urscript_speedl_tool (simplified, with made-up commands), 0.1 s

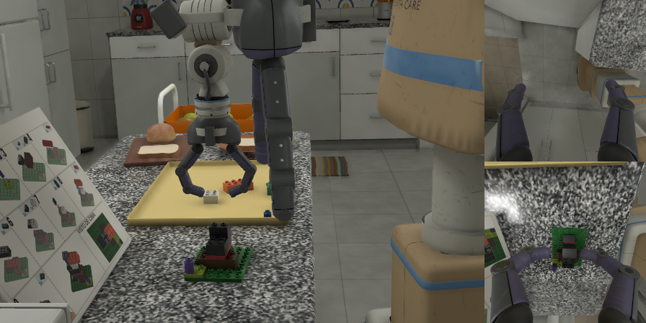R -60 367 1126, 0 100 0, 99 0 -15, 43, tips 0 -30 130, 0 29 130. L 18 149 520, 0 100 0, -6 0 100, 126, tips 0 75 146, 0 -74 147. Base. Camera 473, -1 26 97, 100 4 0

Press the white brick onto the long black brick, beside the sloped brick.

right: speedl(in_tool([0.228, -0.053, 0.021, 0.00, -0.01, -0.09]), a=5)
right: rq_move(168)
right: set_thumb([0.000, 0.000, 0.000])
right: set_index([0.000, 0.000, 0.000])
left: speedl(in_tool([0.001, 0.004, -0.001, 0.00, 0.00, 0.00]), a=5)
left: rq_move(0)
left: set_thumb([0.000, 0.000, 0.000])
left: set_index([0.000, 0.000, 0.000])
set_base([0.000, 0.000, 0.00])
